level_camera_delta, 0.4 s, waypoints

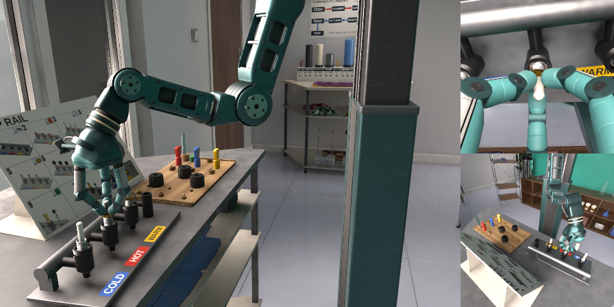R -255 323 727, 0 100 0, 76 0 65, 8, tips 0 -10 151, 12 7 151, -12 7 151. Base. Camera 439, -1 29 96, 100 3 0

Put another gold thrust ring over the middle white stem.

R500503500500500500524t500484501i510506501m490506501
